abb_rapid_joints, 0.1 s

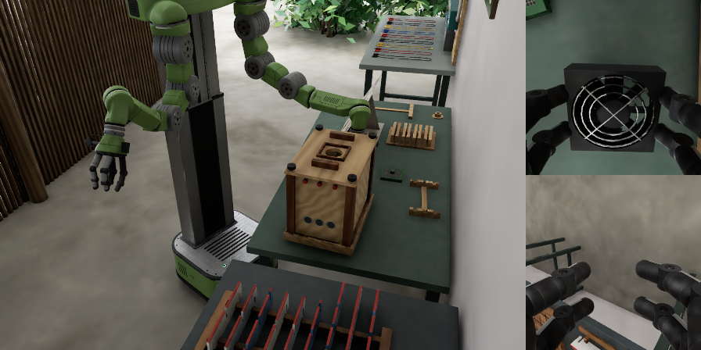R joints 62 -12 72 70 140 118 -40, 330 -665 351, 26 -51 -82, -39 72 -57, 37, tips 18 -26 147, 18 27 146, -18 26 147, -18 -26 146. L joints 9 11 46 31 146 107 -124, 572 278 78, 0 0 -100, 16 -99 0, 73, tips 19 45 146, 18 -44 146, -18 -44 146, -18 44 146. Torso joints 735. Base. Camera 1465 -1132 1085, -60 59 -54, 72 70 -4
T_ROB_R: MoveAbsJ [61.9,-11.5,72.4,70.0,139.9,118.2,-40.1], vmax, fine, tool0;
T_ROB_R: g_MoveTo 37.3;
T_ROB_R: Set_thumb [18.5,-26.5,146.6];
T_ROB_R: Set_index [18.4,26.8,146.5];
T_ROB_R: Set_middle [-18.4,26.0,146.6];
T_ROB_R: Set_ring [-18.4,-26.4,146.5];
T_ROB_L: MoveAbsJ [9.4,11.2,46.1,31.1,146.0,107.0,-124.4], vmax, fine, tool0;
T_ROB_L: g_MoveTo 72.7;
T_ROB_L: Set_thumb [19.0,44.7,146.4];
T_ROB_L: Set_index [18.4,-44.0,146.4];
T_ROB_L: Set_middle [-18.4,-44.3,146.5];
T_ROB_L: Set_ring [-18.4,44.5,146.3];
Set_torso [734.6];
Set_base [0.0,0.0,0.0];

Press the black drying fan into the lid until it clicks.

T_ROB_R: MoveAbsJ [62.0,-11.6,72.4,70.1,140.0,118.2,-40.1], vmax, fine, tool0;
T_ROB_R: g_MoveTo 37.2;
T_ROB_R: Set_thumb [18.5,-26.6,146.5];
T_ROB_R: Set_index [18.4,27.3,146.7];
T_ROB_R: Set_middle [-18.4,25.6,146.7];
T_ROB_R: Set_ring [-18.4,-25.8,146.5];
T_ROB_L: MoveAbsJ [9.4,10.7,47.1,31.2,145.4,108.2,-124.9], vmax, fine, tool0;
T_ROB_L: g_MoveTo 58.1;
T_ROB_L: Set_thumb [18.8,2.8,134.7];
T_ROB_L: Set_index [18.4,15.0,121.7];
T_ROB_L: Set_middle [-18.4,14.6,122.3];
T_ROB_L: Set_ring [-18.4,-14.7,121.6];
